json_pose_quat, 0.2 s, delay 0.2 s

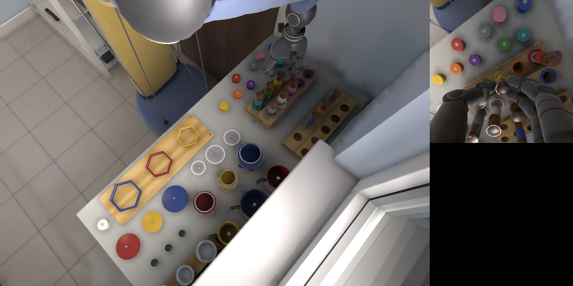R 661 72 893, 0 -1 -100, 62 78 -1, 18, tips 0 -20 176, 15 20 178, -15 20 178. Base. Camera 866 -471 1655, -26 24 -94, 76 65 -4
{"arm": {"position": [0.661, 0.072, 0.893], "rotation": [0.000, 0.329, 0.944, -0.003], "gripper": 0.018, "thumb": [0.000, -0.020, 0.176], "index": [0.015, 0.020, 0.178], "middle": [-0.015, 0.020, 0.178]}, "base": [0.000, 0.000, 0.000]}

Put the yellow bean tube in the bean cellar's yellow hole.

{"arm": {"rotation": [0.000, 0.325, 0.946, -0.003], "gripper": 0.022, "thumb": [0.000, -0.023, 0.176], "index": [0.015, 0.023, 0.178], "middle": [-0.015, 0.023, 0.178]}}
